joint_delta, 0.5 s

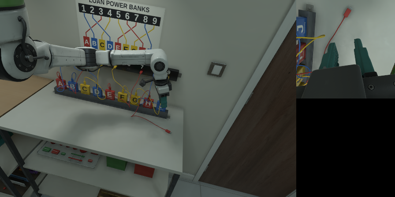R joints -7 67 80 91 -65 -85 -12, 721 -377 1066, 8 -24 -97, -93 -38 2, 31. Torso joints 580. Base. Camera 53 -379 1549, 81 10 -58, 21 -97 13

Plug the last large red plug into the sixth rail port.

R540423548331466662895500 B500500500
